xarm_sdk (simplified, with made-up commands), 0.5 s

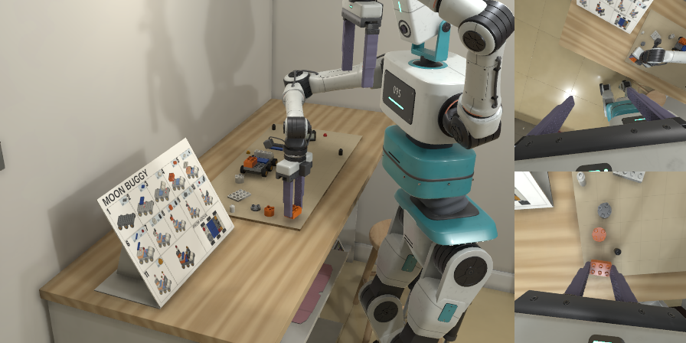R 403 -88 46, 0 0 -100, -72 -70 0, 46. L 330 174 530, 0 0 -100, 0 -100 0, 128. Base. Camera 818 1492 923, -17 -89 -42, -98 19 0
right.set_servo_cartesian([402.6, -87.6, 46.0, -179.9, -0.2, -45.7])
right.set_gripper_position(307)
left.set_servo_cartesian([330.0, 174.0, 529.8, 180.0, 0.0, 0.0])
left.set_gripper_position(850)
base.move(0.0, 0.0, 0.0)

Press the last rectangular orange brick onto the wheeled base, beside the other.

right.set_servo_cartesian([374.7, -217.8, 86.4, -180.2, 0.1, -41.0])
right.set_gripper_position(241)
left.set_servo_cartesian([329.7, 173.7, 529.9, 180.0, 0.0, 0.0])
